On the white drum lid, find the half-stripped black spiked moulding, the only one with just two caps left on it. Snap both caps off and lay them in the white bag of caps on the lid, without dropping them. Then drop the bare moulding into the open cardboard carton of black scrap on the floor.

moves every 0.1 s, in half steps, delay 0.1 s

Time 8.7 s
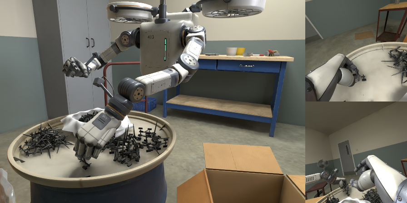C515 R432522445556530423448440439014t515526624i515567625m506543574r490540566l478539560e419519563 L454571374465591521548499588000t515462624i516443626m506457574r490460566l478461559e530517432

Li501505500
Lt501498499i501503499m500500499r500500499
Lm500500498r500500498l501500499
Lt500498499m500500497l501499498
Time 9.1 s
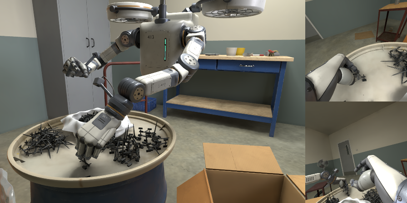C515 R432522445556530423448440439014t515526624i515567625m506543574r490540566l478539560e419519563 L454571374465591520548499588000t515461625i516445626m506457574r490460566l478461559e530517432

Lr500499498
hold
hold
L500486500t500495498i500504498m500500498r500500498l500500498
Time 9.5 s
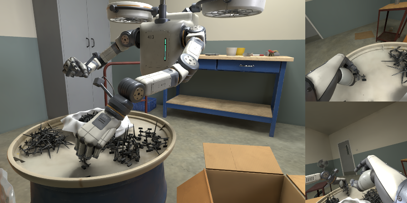C515 R432522445556530423448440439014t515526624i515567625m506543574r490540566l478539560e419519563 L454571374465591521548499588000t515462624i517445626m506457571r490459563l479460557e530517432

L500468503501500502500m500500497r500500497
L500450507507496503500t501494498i501505498l500500498
L503440515516494506500i501505499m500500497r500499498l500499498e527484483
L505430524526492509500r500499498e529480482
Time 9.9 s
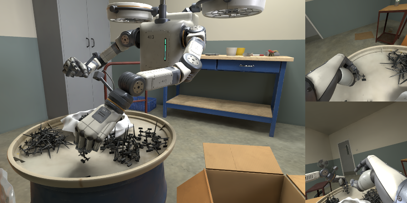C515 R432522445556530423448440439014t515526624i515567625m506543574r490540566l478539560e419519563 L454564375463590523546496589000t515461624i517445625m506456568r490459561l479460555e535515430

L505428531531490510500
L503438532533490511500
L504454529534488510500
L504476527535488512500
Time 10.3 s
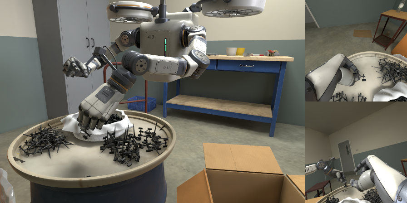C515 R432522445556530423448440439014t515526624i515567625m506543574r490540566l478539560e419519563 L455549382454580539540480589000t515461624i517445626m506456567r490458559l478459554e540513428

L503490522535490512500
L505498524535490512500
L503498525533488511500
L503498525533488511500
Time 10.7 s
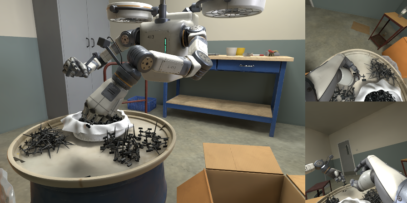C515 R432522445556530423448440439014t515526624i515567625m506543574r490540566l478539560e419519563 L455546388444563553535460585000t515461624i517445626m506456567r490458559l478459554e542515428

L503498525534490510500
L503498525534490510500
L505498524533488511500
L505498524534488513500
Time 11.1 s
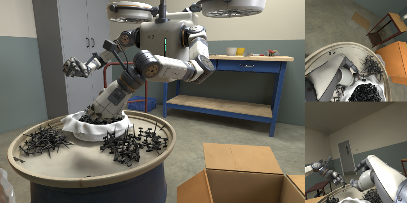C515 R432522445556530423448440439014t515526624i515567625m506543574r490540566l478539560e419519563 L455545393434544561532443575000t515461624i517445626m506456567r490458559l478459554e545519430

L503498525535490512500
R506504491 L501498526534490510500
R513508481 L502498528533488511500
R518512473 L504498527533488511500
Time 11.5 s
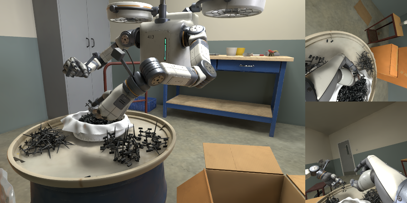C515 R433523444556530423448440439014t515526624i515567625m506543574r490540566l478539560e420521561 L456543399426521563532428561000t515461624i517445626m506456567r490458559l478459554e548524433

R520516469e501526470 L504498527533488511500
R521516468e502526469 L502498528534490510500e520524515
R521516468e507526468 L502498528535490512500e520522518
R523514467e508526467 L501498529534488513500
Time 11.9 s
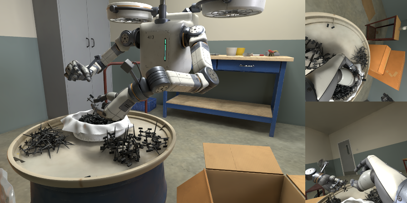C515 R437526438556530423448440439014t515526624i515567625m506543574r490540566l478539560e420526556 L456542404420502560533418547000t515461624i517445626m506456567r490458559l478459554e551529436

R523516467e511526467 L501500529533488511500
R521514468e512526469 L502498528533490511500
R521516468e514526468 L502496528533490511500
R518514473e512522472 L501498526530490511500
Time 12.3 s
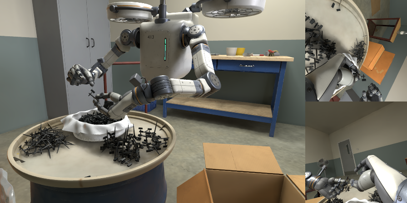C515 R443529430556530423448440439014t515526624i515567625m506543574r490540566l478539560e423533547 L456541410416478549538411526000t515461624i517445626m506456567r490458559l478459554e556536443

R515510477e511516477 L501498522526492509500
R510506486e505508487 L501500512
R502502496 L501500504504498502500
hold
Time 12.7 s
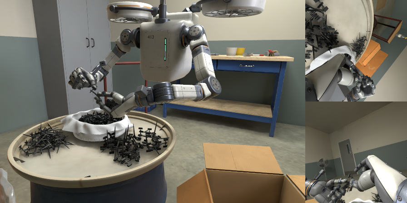C515 R445531425556530423448440439014t515526624i515567625m506543574r490540566l478539560e424535543 L456540414415468541541410515000t515461624i517445626m506456567r490458559l478459554e557538446

hold
R505500494498500501500t500502500
R511502487495500503500t500501500i500499500
R513502484493500505500t500501500
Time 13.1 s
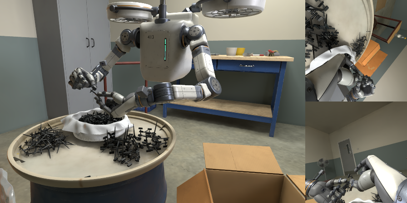C515 R446531425556530422448439440013t515527625i515567625m506543574r490540566l478539560e425536542 L457540414415467540542410515000t515461624i517445626m506456567r490458559l478459554e557539446

R513502481493502505500
R513504481495502503500
R512504482497500502500
R510504486
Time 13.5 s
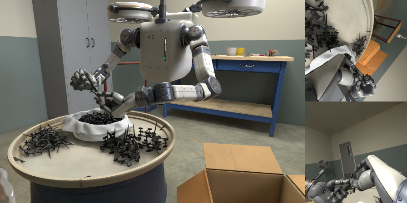C515 R449532421554528421450435443013t515527625i515566625m506543574r490540566l478539560e428539538 L456540414415467540542410515000t515461624i517445626m506456567r490458559l478459554e557539446

R509504489
R505504494
hold
Lt502495499
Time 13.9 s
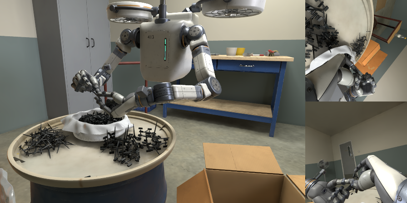C515 R450532419554528421450435443013t515527625i515566625m506543574r490540566l478539560e429540536 L456540414415467540542410515000t515461624i517445626m506456567r490458559l478459554e557539446

hold
Rt500505500i500496500
hold
Rt500505500i500495500
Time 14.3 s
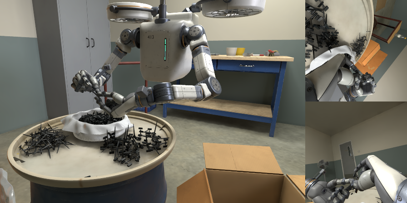C515 R450532419554528421450435443012t515528625i515566625m506543574r490540566l478539560e429540536 L456540414415467540542410515000t516461624i517445626m506456567r490458559l478459554e557539446

Rt500505500i500495500
Rt500505500i501495500
Rt500503500i500499500
Rt500504498i501495498m500500499r500500499l501500499
